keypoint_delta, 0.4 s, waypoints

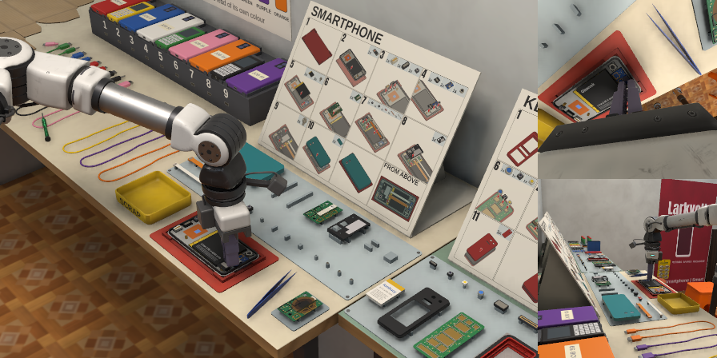R -106 924 1149, 1 100 0, 32 0 -95, 4. Camera 949, -3 56 83, 100 5 0

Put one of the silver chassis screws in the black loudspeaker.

R502500496510500506488500495
